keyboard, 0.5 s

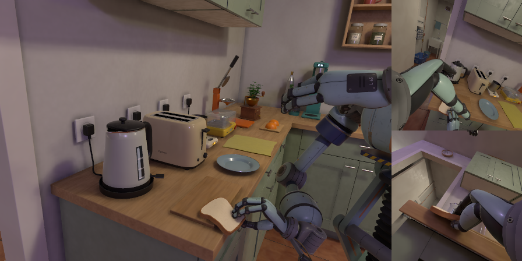R 145 439 627, -95 27 15, -27 -96 5, 7, tips 16 34 124, 21 55 126, 4 57 125, -13 53 122. L 247 81 507, -1 56 83, 99 13 -7, 96, tips 15 12 123, 21 -106 124, 4 -106 125, -13 -107 122. Camera 446, 2 29 96, 100 -6 0

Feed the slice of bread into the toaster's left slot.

R> r13 x3
